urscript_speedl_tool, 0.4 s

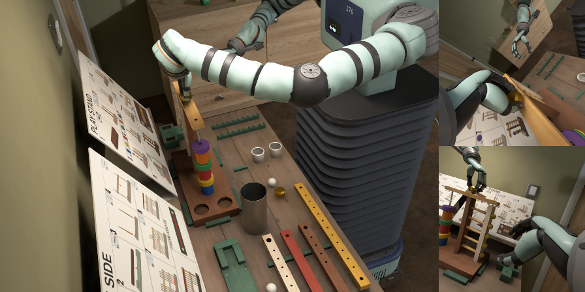R -72 672 1136, -27 71 -65, -85 -50 -19, 46, tips 12 10 105, 18 69 105, 4 68 105. L -136 575 901, 0 100 1, 16 1 -99, 15, tips 12 -25 104, 18 -53 105, 3 -53 105. Base. Camera 882, -6 64 77, 100 9 0

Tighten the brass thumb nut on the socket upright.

speedl(in_tool([0.000, 0.000, 0.000, 0.00, 0.00, 0.00]), a=5) # right
rq_move(109) # right
set_thumb([0.000, 0.000, 0.000]) # right
set_index([0.000, 0.000, 0.000]) # right
set_middle([0.000, 0.000, 0.000]) # right
speedl(in_tool([-0.003, -0.003, -0.001, 0.00, 0.00, 0.00]), a=5) # left
rq_move(255) # left
set_thumb([0.003, -0.011, -0.002]) # left
set_index([0.000, 0.009, -0.001]) # left
set_middle([0.002, 0.004, -0.001]) # left
set_base([0.000, 0.000, 0.000])
